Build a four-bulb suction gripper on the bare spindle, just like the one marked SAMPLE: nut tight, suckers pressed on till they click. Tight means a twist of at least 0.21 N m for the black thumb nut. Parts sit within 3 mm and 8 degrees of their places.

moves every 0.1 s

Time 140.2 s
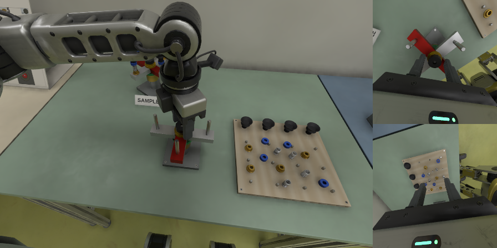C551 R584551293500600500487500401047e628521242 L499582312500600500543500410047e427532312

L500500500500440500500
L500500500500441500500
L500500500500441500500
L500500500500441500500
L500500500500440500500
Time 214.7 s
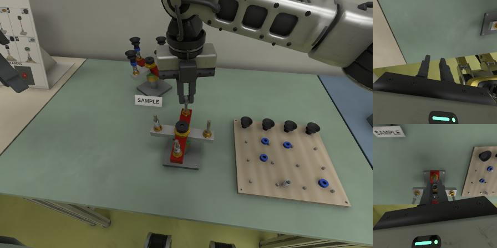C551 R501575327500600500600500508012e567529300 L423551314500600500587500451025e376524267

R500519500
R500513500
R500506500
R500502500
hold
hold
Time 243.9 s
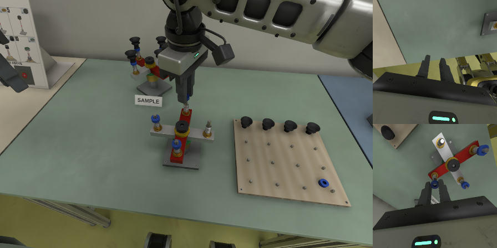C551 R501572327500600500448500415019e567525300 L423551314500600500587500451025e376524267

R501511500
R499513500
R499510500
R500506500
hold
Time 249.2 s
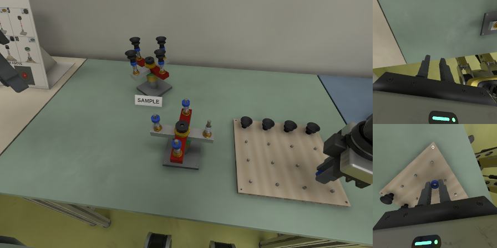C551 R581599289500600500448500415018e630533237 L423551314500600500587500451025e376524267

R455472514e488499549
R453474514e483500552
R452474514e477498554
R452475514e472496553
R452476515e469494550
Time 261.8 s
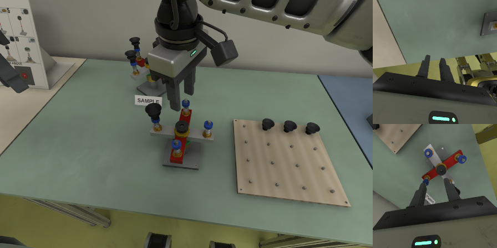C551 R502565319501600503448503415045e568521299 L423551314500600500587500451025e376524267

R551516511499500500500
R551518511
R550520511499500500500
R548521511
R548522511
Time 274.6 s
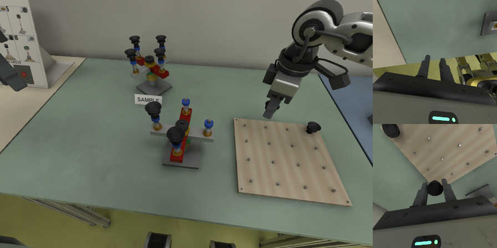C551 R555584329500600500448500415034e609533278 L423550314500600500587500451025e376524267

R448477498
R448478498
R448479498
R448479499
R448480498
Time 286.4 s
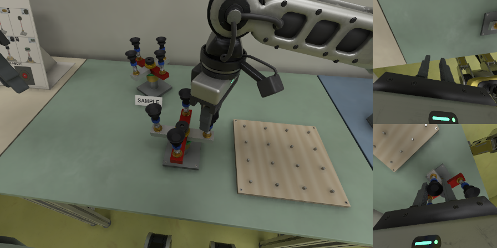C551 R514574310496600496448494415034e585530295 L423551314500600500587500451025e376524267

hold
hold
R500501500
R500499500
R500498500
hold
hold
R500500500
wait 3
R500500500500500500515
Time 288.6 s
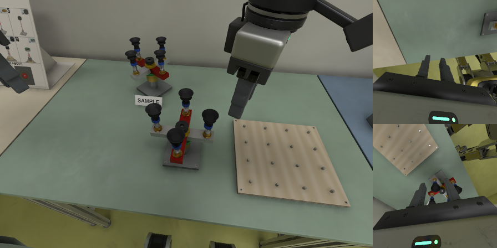C551 R526551300496600496448495415045e595514288 L423551314500600500587500451025e376524267

R532485476
R524496482
R513500491
hold
R500500500
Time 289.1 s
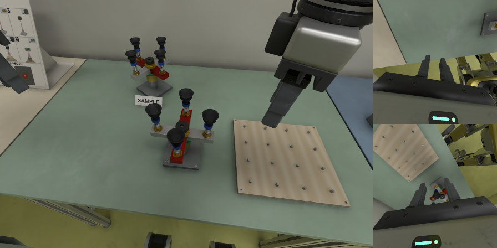C551 R534549294496600496448494415045e605512280 L423551314500600500587500451025e376524267

hold
hold
hold
hold
hold
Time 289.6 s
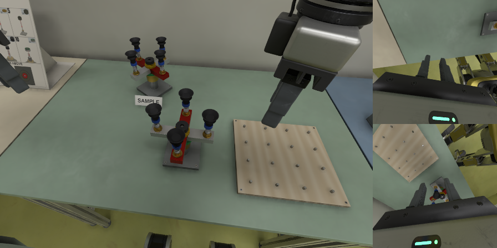C551 R534549294496600496448494415045e605512280 L423551314500600500587500451025e376524267

hold
hold
hold
hold
hold
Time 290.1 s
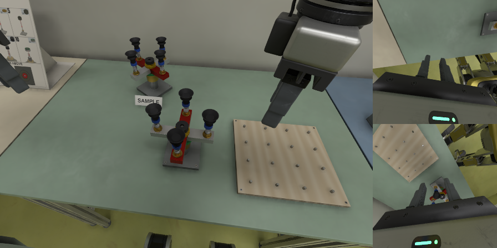C551 R534549294496600496448494415045e605512280 L423551314500600500587500451025e376524267

done
